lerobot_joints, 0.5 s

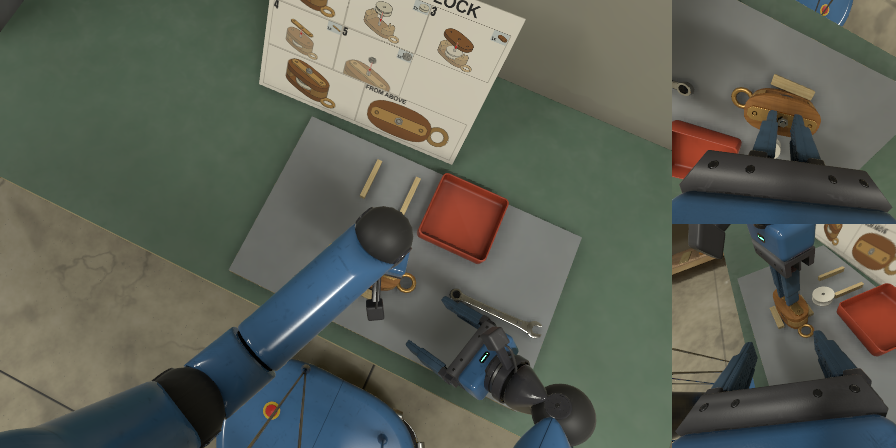R joints 5 -13 100 53 -80 93, 394 -67 119, 21 77 -60, 97 -26 0, 80. L joints -23 6 89 0 -95 34, 448 63 80, 0 0 -100, -21 98 0, 22. Torso joints 845. Base. Camera 279 55 950, 23 10 -97, 44 -90 1
{"right_j1.pos": 5.2, "right_j2.pos": -13.3, "right_j3.pos": 100.1, "right_j4.pos": 53.2, "right_j5.pos": -80.1, "right_j6.pos": 93.4, "right_grip.pos": 85, "left_j1.pos": -22.6, "left_j2.pos": 6.5, "left_j3.pos": 88.5, "left_j4.pos": -0.1, "left_j5.pos": -94.8, "left_j6.pos": 34.5, "left_grip.pos": 23, "t1.pos": 845.0, "forward.pos": 0.0, "left.pos": 0.0, "turn_left.pos": 0.0}

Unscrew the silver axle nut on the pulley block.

{"right_j1.pos": 5.1, "right_j2.pos": -13.3, "right_j3.pos": 100.2, "right_j4.pos": 53.2, "right_j5.pos": -80.1, "right_j6.pos": 93.4, "right_grip.pos": 85, "left_j1.pos": -22.6, "left_j2.pos": 6.5, "left_j3.pos": 88.5, "left_j4.pos": -0.1, "left_j5.pos": -94.8, "left_j6.pos": -25.7, "left_grip.pos": 23, "t1.pos": 845.0, "forward.pos": 0.0, "left.pos": 0.1, "turn_left.pos": 0.0}
